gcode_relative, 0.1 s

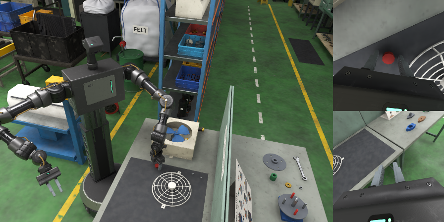R 536 -469 238, 82 7 -57, 9 -100 0, 26. L 538 178 8, 0 0 -100, 100 4 0, 52. Base. Camera 1466 -517 1363, -62 51 -60, 61 79 4

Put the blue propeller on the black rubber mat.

T2 G91 G1 X-0.2 Y0.6 Z11.9 A0.1 B-0.3 C-0.5 S62.3
